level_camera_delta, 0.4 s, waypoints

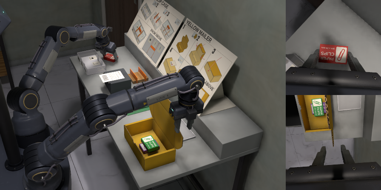R 149 857 991, -4 100 8, 92 1 40, 40. L -189 1053 1854, 20 91 35, 87 0 -50, 73. Base. Camera 1073, 0 58 81, 100 0 0

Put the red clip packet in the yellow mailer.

L501431497500500500489 B500500500
